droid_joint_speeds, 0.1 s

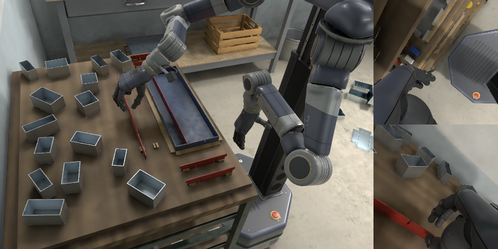R joints 27 60 -84 96 18 -78 66, 561 -58 942, 18 0 -98, 98 0 18, 18, tips 15 30 124, 24 63 125, 6 63 125, -10 40 66, -21 40 59. L joints 51 37 -130 125 29 -103 75, 140 89 820, -60 23 -76, -75 15 64, 96, tips 15 12 123, 21 -106 124, 4 -106 125, -13 -107 122, -28 -104 102. Torso joints 604. Base. Camera 684 667 1576, -30 -65 -70, -93 36 6

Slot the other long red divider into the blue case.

[0.05, -0.14, -0.10, -0.04, -0.15, 0.11, 0.03, 0.90, 0.000, 0.000, 0.000, 0.000, 0.000, 0.000, 0.000, 0.000, 0.000, 0.000, 0.000, 0.000, 0.000, 0.000, 0.000, 0.00, 0.00, 0.00, 0.00, 0.00, 0.00, 0.00, 0.00, 0.000, 0.000, 0.000, 0.000, 0.000, 0.000, 0.000, 0.000, 0.000, 0.000, 0.000, 0.000, 0.000, 0.000, 0.000, 0.000, 0.000, 0.000, 0.00]
